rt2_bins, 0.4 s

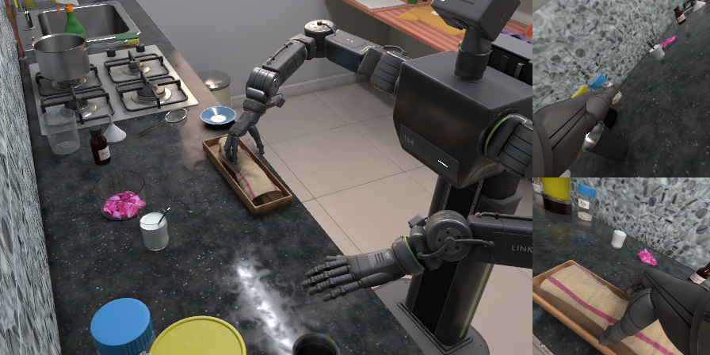R 451 -309 946, -2 34 -94, 100 8 0, 73, tips 12 -3 105, 18 83 106, 3 82 106, -10 82 103, -23 82 89. L 525 244 1007, 23 -11 -97, -87 41 -25, 25, tips 47 -87 63, 23 -120 81, 4 -129 86, -15 -121 82, -34 -103 72. Base. Camera 933 681 1686, -38 -71 -59, -88 47 0

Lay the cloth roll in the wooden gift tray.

0 123 113 169 128 128 128 2 128 128 128 128 128 128 128 128 128 128 128 128 128 128 128 128 128 128 128 128 128 175 128 128 128 128 128 128 128 128 128 128 128 128 128 128 128 128 128 128
